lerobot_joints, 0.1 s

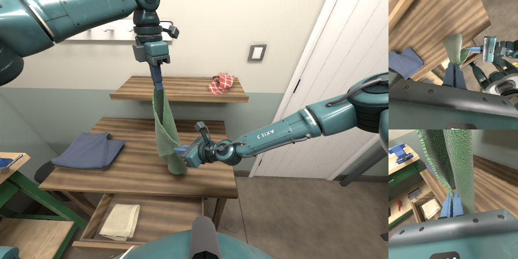R joints 100 18 -131 107 -21 -24 -56, 477 83 1030, 44 77 -46, 87 -50 0, 3. L joints 114 23 -97 66 110 -102 -7, 540 139 1251, -1 -1 -100, -78 -63 2, 3. Torso joints 499. Base. Head 3 40. Camera 114 4 1436, 76 4 -64, 5 -100 0
{"right_j1.pos": 100.0, "right_j2.pos": 17.9, "right_j3.pos": -130.6, "right_j4.pos": 106.7, "right_j5.pos": -20.5, "right_j6.pos": -23.8, "right_j7.pos": -56.4, "right_grip.pos": 2, "left_j1.pos": 114.2, "left_j2.pos": 22.8, "left_j3.pos": -96.5, "left_j4.pos": 66.0, "left_j5.pos": 110.3, "left_j6.pos": -101.9, "left_j7.pos": -6.8, "left_grip.pos": 2, "t1.pos": 498.7, "forward.pos": 0.0, "left.pos": 0.0, "turn_left.pos": 0.0, "pan.pos": 3.0, "tilt.pos": 40.1}

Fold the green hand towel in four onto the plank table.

{"right_j1.pos": 101.3, "right_j2.pos": 18.9, "right_j3.pos": -130.6, "right_j4.pos": 105.7, "right_j5.pos": -21.1, "right_j6.pos": -18.9, "right_j7.pos": -56.1, "right_grip.pos": 0, "left_j1.pos": 115.3, "left_j2.pos": 22.4, "left_j3.pos": -99.1, "left_j4.pos": 65.2, "left_j5.pos": 111.6, "left_j6.pos": -101.5, "left_j7.pos": -0.1, "left_grip.pos": 0, "t1.pos": 497.3, "forward.pos": 0.0, "left.pos": 0.0, "turn_left.pos": 0.0, "pan.pos": 3.0, "tilt.pos": 40.1}
